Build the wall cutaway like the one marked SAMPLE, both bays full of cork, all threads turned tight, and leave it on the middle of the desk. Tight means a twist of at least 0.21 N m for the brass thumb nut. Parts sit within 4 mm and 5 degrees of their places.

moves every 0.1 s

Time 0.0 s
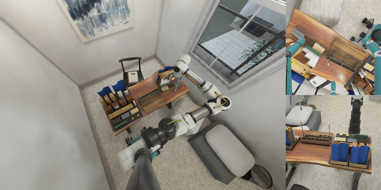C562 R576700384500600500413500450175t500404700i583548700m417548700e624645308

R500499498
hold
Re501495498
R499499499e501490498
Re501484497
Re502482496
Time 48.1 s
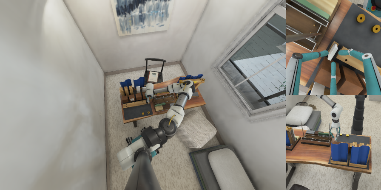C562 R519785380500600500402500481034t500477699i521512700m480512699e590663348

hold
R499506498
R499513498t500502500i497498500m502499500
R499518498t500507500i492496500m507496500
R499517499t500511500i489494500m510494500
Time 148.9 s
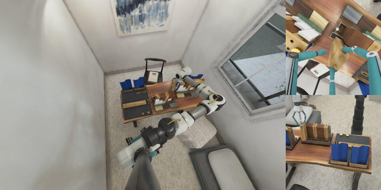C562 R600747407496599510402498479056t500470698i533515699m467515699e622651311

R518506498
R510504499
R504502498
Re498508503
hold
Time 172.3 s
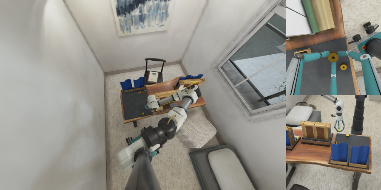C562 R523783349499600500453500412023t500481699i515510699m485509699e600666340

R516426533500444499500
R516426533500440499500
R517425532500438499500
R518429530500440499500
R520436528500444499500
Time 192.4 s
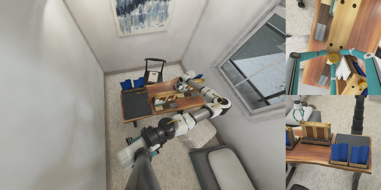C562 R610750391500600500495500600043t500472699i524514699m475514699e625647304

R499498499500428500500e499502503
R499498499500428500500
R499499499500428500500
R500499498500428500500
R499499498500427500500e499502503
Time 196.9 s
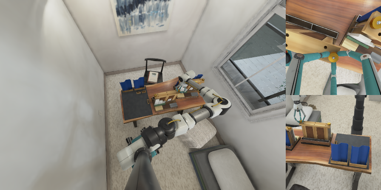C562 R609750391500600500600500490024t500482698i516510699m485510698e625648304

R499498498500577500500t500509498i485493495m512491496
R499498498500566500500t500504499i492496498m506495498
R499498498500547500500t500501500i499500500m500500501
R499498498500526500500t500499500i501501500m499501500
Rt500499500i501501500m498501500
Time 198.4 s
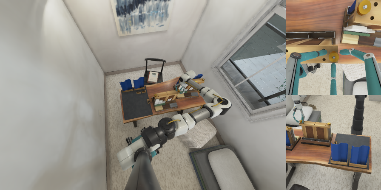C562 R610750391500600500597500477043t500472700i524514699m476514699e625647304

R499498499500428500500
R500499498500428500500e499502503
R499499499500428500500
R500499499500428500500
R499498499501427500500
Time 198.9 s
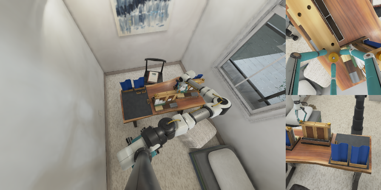C562 R610750391500600500569500572043t500472700i524514699m476514699e625647304

R499498498501427500500e500504502
R499498498501428500500
R499499498500428500500
R500499499500428499500
R499499499500428499500
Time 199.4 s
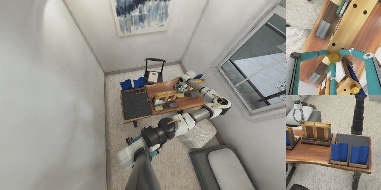C562 R610750391500600500473500596043t500472700i524514699m476514699e625648304

R499498499500428500500
R499498498500428500500e499502503
R499498498500427500500
R499499499500427500500
R499499498500427499500
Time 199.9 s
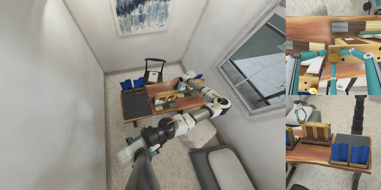C562 R610750391500600500403500525043t500472700i524514699m476514699e625648304

R499499499500428499500e499504504
R499498499500428500500
R500498499500428500500
R500498498500428500500
R499499498501428500500
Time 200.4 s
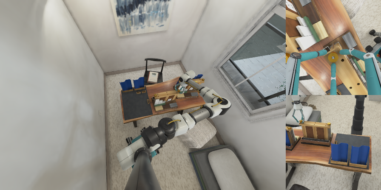C562 R610750391500600500429500429043t500472700i524514699m476514699e625648304

R499498498500428500500t500501500e499502503
R499499498500428500500t500507500i495497500m505497500
R499498499500428500500t500511500i490494500m510494500
R499499499500442500500t500504499i495497499m505497499
R499498498500464500500t500508497i489494497m510494497
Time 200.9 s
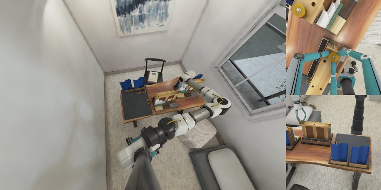C562 R610750391500600500518500402027t500479699i517510699m483510699e625648304

R499499498t500513495i485491494m514492494
R499498498t500510497i490494497m509495497
Rt500509498i491493497
hold
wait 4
R499497498501524500500e500503501
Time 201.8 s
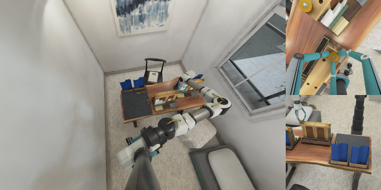C562 R609750391500600500525500403024t500481699i516510699m485508698e625647304

R499497498501549500500
R499498498500569500500
R500498497500575500500
R499498498500577500500e499502503
R499498497500577500500
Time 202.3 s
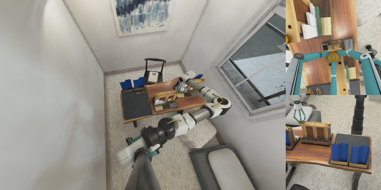C562 R610750391500600500443500418024t500481699i517508699m485510698e625647303

R499498497500577500500t500510497i488494496m509492497
R499498497500577500500t500509497i490496496m507493497
R499498498500577500500m509492496e499502503
R499498498500577500500i491496497
R499498498500577501500t500510497i489494496m512491495
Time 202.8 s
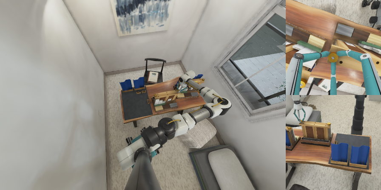C562 R610750391500600500401500514024t500481699i516508698m484509698e625648303

R499498498500577501500t500509497i491496497m510492496
R499497498500577500500t500508498m509492497e499502503
R499497498500577500500t500509498i490495497m511491496
R499498498500577500500t500510497i488493496m513489495
R499498498500577500500t500507498i492496497m509491496e499502503
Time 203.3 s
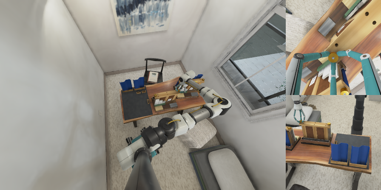C562 R609750391500600500468500595024t500482699i516509699m484510698e625647303

R499498498500577500500
R499498498500577500500t500509498i490494497m511490496
R499498497500577500500t500510497i488493496m513489495
R499498497500578500500t500507498i491495497m509490496e500504501
R499498498500578500500t500508498i489494496m510489495
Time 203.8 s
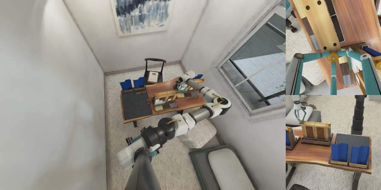C562 R609750391500600500571500571024t500482699i516509699m484510698e625647304

R499498498500577500500t500509497i487493495m512488494
R499498497500577500500t500511497i485492495m514487494
R499498497501577500500m513487494
R499497497501577500500i485493495
R499498497500574500500t500508498i488495496m510490496e499501503
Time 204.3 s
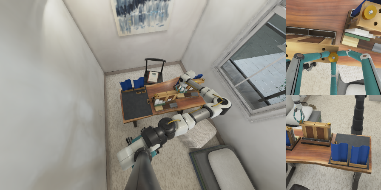C562 R609750391500600500595500468023t500482699i516508699m485509698e625647303

R499498497500556500500t500503499i496499499m503497499
R499498498500536500500t500500499i500501500m499501500
R499498498500517500500t500499500i501501500
R499498498t500499500i501502500m498501500
R499498498t500498500i501502500m497501500
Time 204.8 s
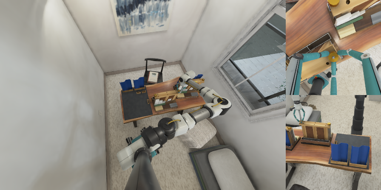C562 R610750391500600500566500424028t500480699i519509699m484511698e625648304

Rt500495500i504504500m494503500
Rt500494500i505504500m494503501
Rt500495501m495502501
R499499499500495500500
R499499499500475500500
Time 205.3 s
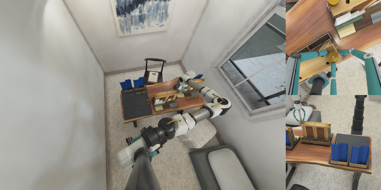C562 R610750391500600500566500425043t500472700i524514699m476514699e625648304

R499498499500452500500
R499498498500436500500e499502503
R500498498500430500500
R500499498501428500500
R500499499501428500500e500503501
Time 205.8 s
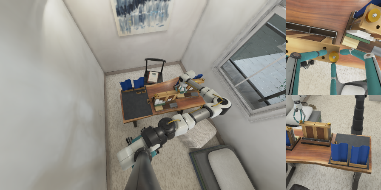C562 R610750391500600500600500498043t500472700i524514699m476514699e625647304

R499498499500428500500t500499500
R499498499500428500500
R499498499500427500500
R499499498500427500500
R499498498500427500500e499503503
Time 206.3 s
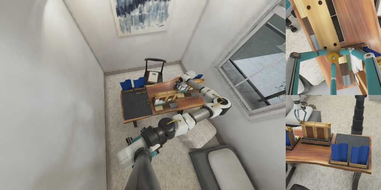C562 R610750391500600500552500585043t500471700i524514699m476514699e625648304

R499499498500428500500
R499499499500428500500
R500499499500428500500
R499498499500428500500
R499498498501428500500e500503501
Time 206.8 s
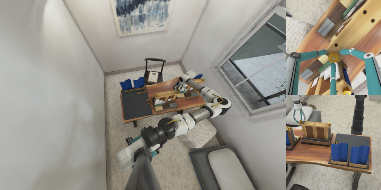C562 R610750391500600500453500588043t500471700i524514699m476514699e625647304

R499498498501428500500
R500498498501427500500
R500499498500427499500
R499499499500427499500
R499499499500428499500e499504504
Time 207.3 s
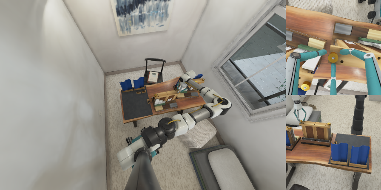C562 R610750391500600500400500504043t500471700i524514699m476514699e625647304

R499498499500428500500
R499498499500428500500
R499498498500428500500
R499499498500428500500
R499498498500428500500t500504500i497499500m502499500
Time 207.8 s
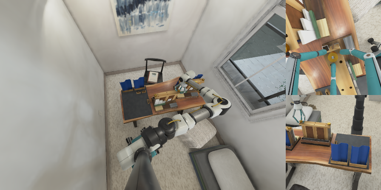C562 R610750391500600500446500416043t500471700i524514699m476514699e625648304

R499499498500427500500t500510500i492496500m507496500e499502503
R499499499501433500500t500502500i499499500m501499500
R499499499501453500500t500506498i493496498m507496498
R500498498500475500500t500511497i487492496m514492496
Rt500515495i482490494m518489494
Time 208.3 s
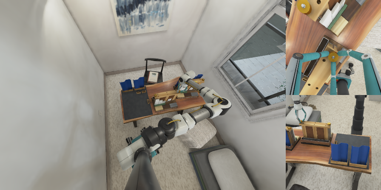C562 R610750391500600500524500403025t500480699i516510698m485509698e625648304

R499498498500498500500t500513496i485491495m514492496
hold
Rt500508498i491494497m508497498
R499498498500516500500
R499498498500539500500
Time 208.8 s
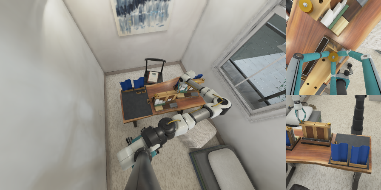C562 R610750391500600500523500403024t500481699i516509698m485509698e625648303

R499498498500561500500m508496497e499503504
R500498498500572500500
R500499498500576500500
R500499498500577500500t500510497i488493496m510494496
R500498498500577500500t500511497i487492496m512493496e499502503
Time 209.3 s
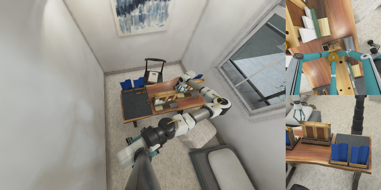C562 R610750391500600500433500426024t500481699i516509698m485509698e625648304

R500498497500577500500t500512496i485491495m514492495
R500498497500577500500m514493495
R499498497500577500500
R499498497500577500500i486491495e499503504
R499498497500577500500
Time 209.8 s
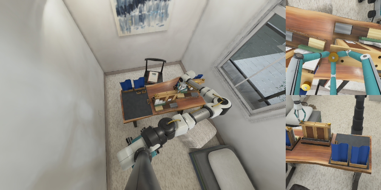C562 R610750391500600500404500527023t500481698i515509698m485508698e625647303

R499498497500578500500
R499498497500578500500
R498498497500577500500e499502503
R498498497500577501500t500511497i486489494m514492495
R498498497500577501500
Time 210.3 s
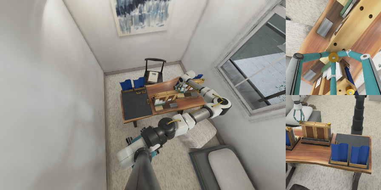C562 R610750391500600500481500598023t500482698i516509699m485509698e625648303

R498498497500577501500
R498498498500577500500e499503504
R498498498500577500500
R498498498500577500500
R498498498500577500500
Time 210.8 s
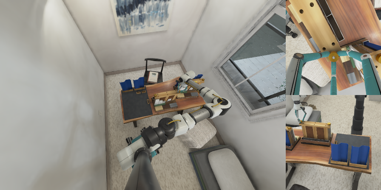C562 R610751391500600500579500561023t500482698i517509699m486509698e625648303

R498498498500577500500
R498498499500577500500e499503503
R498498499500577500500i484490494m513491495
R499498499501577500500t500510497i484491494m512491495
R499498499501564500500t500505499i492496498m506496498
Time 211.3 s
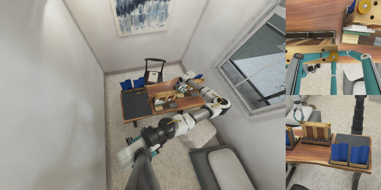C562 R609751391500600500590500456023t500482698i517509699m486509698e625648304

R499498498501544500500t500499500i501500500m500501500
R499498498500523500500m499501500
R500499499500510500500t500499500i501501500m499501500
R500499499t500499500i501501500m498501500
Rt500497500i502502500m497501500
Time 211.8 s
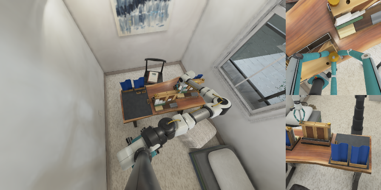C562 R610750391500600500566500425028t500479699i519510699m484511698e625648304

Rt500493500i505503500m493503500
Ri504503500m493503500
R499499498500499500500m495502501
R499498498500484500500t500499501i501501500
R499498498500461500500m499500501
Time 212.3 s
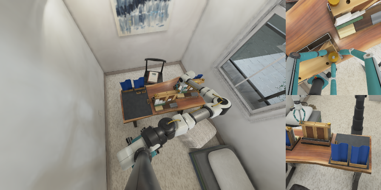C562 R610751391500600500568500427043t500472699i524513699m476514699e625648304

R499498499500441500500i501501500e499503503
R499499499500432500500t500501500i499500500m501499500
R499499499500429500500t500507500i494497500m506497500
R500499499500429500500t500512500i490495500m510494500
R499498498500444500500t500503499i497498499m504498499
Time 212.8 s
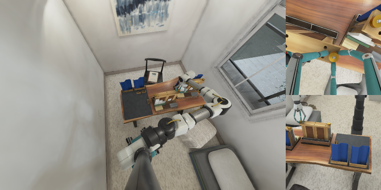C562 R610750391500600500600500510030t500479700i519511699m481511700e625647304

R499498498500467500500t500501500i500500501m501499500
Rt500504499i497497499m504498499
Rt500511498i489493497m512494497
Rt500514496i483489494m517490494
Rt500513495i482489493m518490493
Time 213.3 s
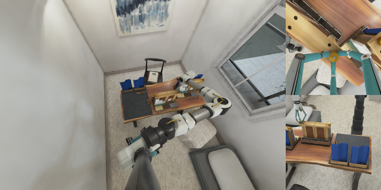C562 R610750391500600500593500538024t500483699i517511699m484509699e625647304

R499498499500506500500t500513496e500505501
R499498499500526500500
R499498499500546500500t500512496
R499498499500561500500
R499498499500566500500
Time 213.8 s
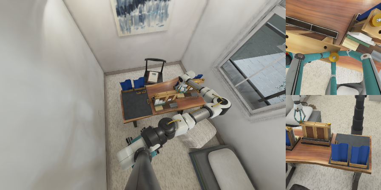C562 R609751391500600500599500488023t500484699i517510699m485509699e625648304

R500498499500567500500
R500498499500562500500t500508497i488494496m511493496e499502503
R500498498500547500500t500502499i497499499m502498499
R500498498500529500500t500499500i501501500m499500500
Rt500499500i501501500m499501500
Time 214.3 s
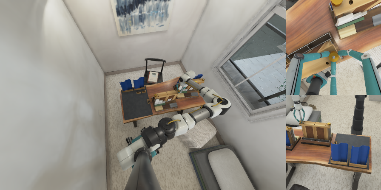C562 R610750391500600500568500426027t500481699i519510699m483510699e625648304

R500499498500505499500t500499500i501501500m498501500
Rt500498500i502501500m498501500
Rt500493500i506503500m494503500
Rt500491500i505503500m494503500
Rt500494500m495503500
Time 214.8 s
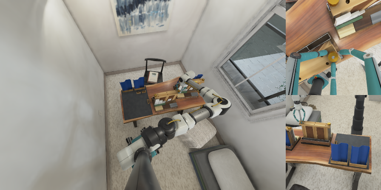C562 R610751391500600500566500425042t500472699i524513699m477513699e625648304

hold
hold
R498499499
hold
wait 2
R499488498
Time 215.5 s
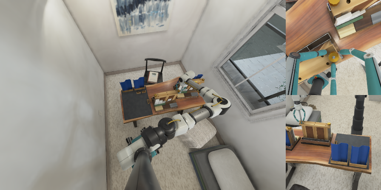C562 R609751391500600500566500425044t500472699i525514699m476514699e625648304

R498478498501498500500
R491472497501486500500
R482474495500470500500
R474480493499453500500e500504501
R470486493499441500500
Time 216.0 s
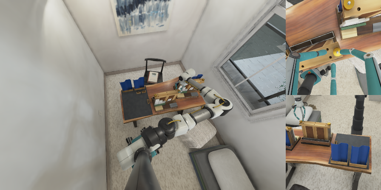C562 R605742390500600500584500445044t500472699i525514699m476514699e626647302

R468491492500434500500
R469493492500432500500
R469494492500431500500
R471496493500431500500
R471497493500431500500e498503506
